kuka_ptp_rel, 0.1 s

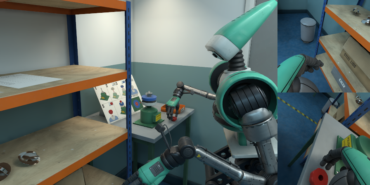R joints -11 49 38 92 88 -95 -79, 347 -502 29, 0 0 -100, 48 88 0, 55, tips 15 11 125, 24 82 126, 6 82 126, -10 40 66, -21 39 59. L joints -18 5 21 144 16 -70 67, 415 303 76, 53 -47 -71, -53 -83 16, 96, tips 15 12 123, 21 -106 124, 4 -106 125, -13 -107 122, -28 -104 102. Torso joints 205. Base. Camera 247 1007 569, 22 -95 -24, -97 -22 0

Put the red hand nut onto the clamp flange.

R: PTP_REL {A1 0.19, A2 0.17, A3 -0.27, A4 -0.33, A5 0.10, A6 -0.09, A7 -0.25}
R: GRIP(38.1)
R: SET_thumb({thumb_x 0.0, thumb_y 5.2, thumb_z 0.0})
R: SET_index({index_x 0.0, index_y -4.8, index_z 0.0})
R: SET_middle({middle_x 0.0, middle_y -5.3, middle_z 0.0})
